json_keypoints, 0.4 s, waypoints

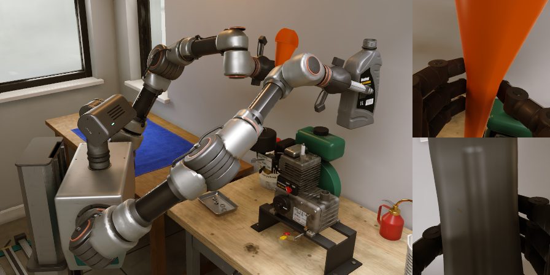R 800 -20 687, 84 43 -34, -45 89 0, 53, tips 0 -35 145, 23 35 146, 0 36 147, -23 37 147. L 617 195 681, 68 68 -27, 71 -70 0, 25, tips 0 22 144, 23 -22 146, 0 -20 146, -23 -20 146. Base. Camera 282 -1211 1060, 7 92 -40, 100 -7 0
{"right": {"points": [700.0, -71.2, 728.8, 816.9, -52.5, 687.6, 783.9, 12.3, 687.3], "thumb": [0.0, -34.8, 144.6], "index": [23.0, 35.5, 146.4], "middle": [0.0, 35.6, 146.6], "ring": [-23.0, 36.6, 146.5]}, "left": {"points": [535.9, 112.8, 713.7, 632.9, 179.2, 680.6, 601.2, 210.6, 680.8], "thumb": [0.0, 22.4, 144.4], "index": [23.0, -21.9, 145.8], "middle": [0.0, -19.9, 145.8], "ring": [-23.0, -20.1, 145.7]}, "base": [0.0, 0.0, 0.000]}

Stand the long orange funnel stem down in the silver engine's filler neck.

{"right": {"points": [697.9, -70.0, 730.8, 811.7, -45.0, 689.8, 785.3, 6.9, 689.5], "thumb": [0.0, -8.4, 137.0], "index": [23.0, 19.5, 143.6], "middle": [0.0, 19.6, 143.6], "ring": [-23.0, 22.3, 144.3]}, "left": {"points": [534.2, 114.2, 714.3, 625.9, 185.8, 681.3, 604.9, 206.6, 681.3], "thumb": [0.0, 0.6, 135.9], "index": [23.0, -7.9, 140.8], "middle": [0.0, -7.4, 142.1], "ring": [-23.0, -7.5, 141.0]}, "base": [22.1, -34.7, -0.028]}
